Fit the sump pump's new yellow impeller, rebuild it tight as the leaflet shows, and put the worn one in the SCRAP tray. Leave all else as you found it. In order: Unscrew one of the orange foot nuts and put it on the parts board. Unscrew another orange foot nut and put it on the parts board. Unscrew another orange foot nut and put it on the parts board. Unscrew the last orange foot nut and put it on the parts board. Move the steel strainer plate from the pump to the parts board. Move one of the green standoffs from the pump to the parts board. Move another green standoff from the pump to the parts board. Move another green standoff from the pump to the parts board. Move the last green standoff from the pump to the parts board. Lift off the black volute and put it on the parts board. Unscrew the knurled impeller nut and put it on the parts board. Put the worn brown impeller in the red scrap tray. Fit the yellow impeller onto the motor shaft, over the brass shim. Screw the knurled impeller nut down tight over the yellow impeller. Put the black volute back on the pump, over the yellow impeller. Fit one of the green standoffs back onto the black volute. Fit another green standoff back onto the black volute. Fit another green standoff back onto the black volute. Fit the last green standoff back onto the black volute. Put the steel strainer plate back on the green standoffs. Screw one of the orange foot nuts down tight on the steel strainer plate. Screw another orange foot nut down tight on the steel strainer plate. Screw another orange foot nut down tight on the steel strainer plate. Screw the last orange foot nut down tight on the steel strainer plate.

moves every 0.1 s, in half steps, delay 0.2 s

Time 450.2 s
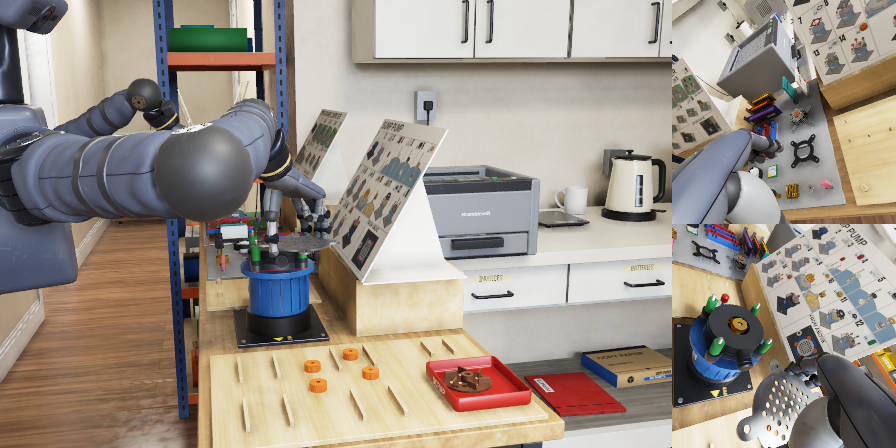C512 R485560514500600500565500576089t515503624i522606624m504609625r486605622l478539559e478515420 L423553627500600500415500448096t515512623i521394624m504394625r487393622l472396602e332538638

R470494579501542498500e527456633
R474498552501530498500e512474597
R479500534500520500500e504484569
R476502537500520500500
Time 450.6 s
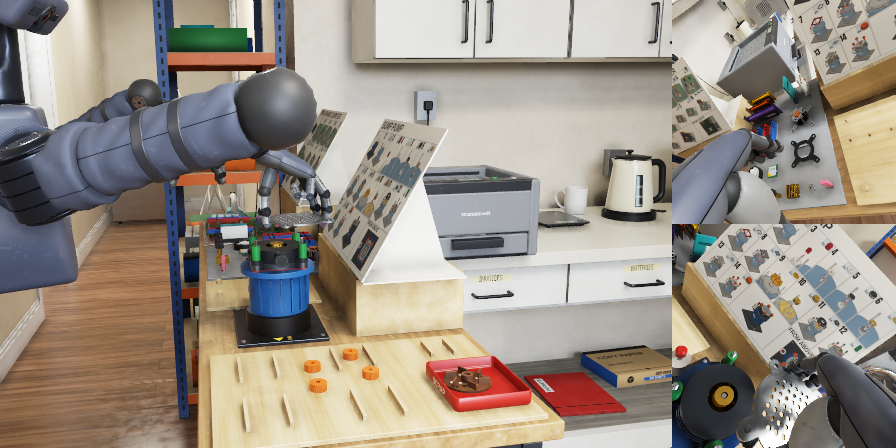C512 R481557535501600499589499546089t515503624i522606624m504609625r486605622l478539559e486505449 L423553627500600500415500448096t515512623i521394624m504394625r487393622l472396602e332538638

R470506545500524500500
R468514547498528499500
R473522538498528499500
R484524518500518500500
